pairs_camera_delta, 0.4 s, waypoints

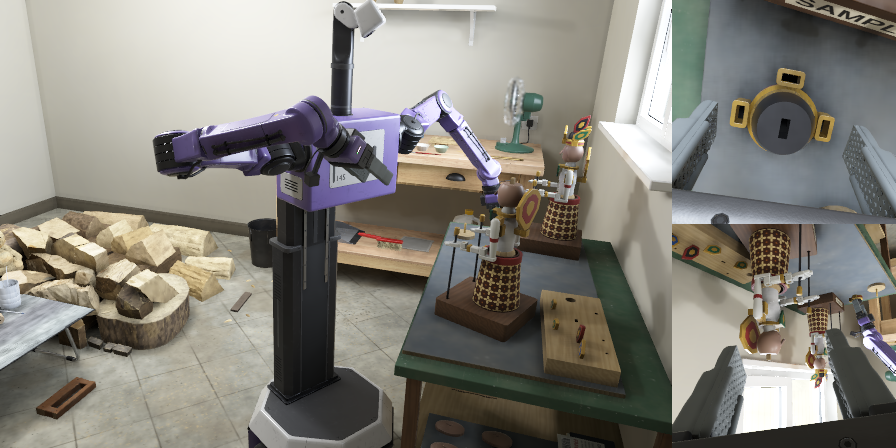R 82 -103 1147, 64 45 63, -64 -14 75, 61. L 625 -5 2087, 22 94 25, -33 31 -89, 94. Base. Camera 750, 3 -94 -34

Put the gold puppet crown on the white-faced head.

R: position x=+0 y=+0 z=+0 | L: position x=+7 y=+30 z=+8 rotation rx=+0.5 ry=+0.1 rz=+0.0
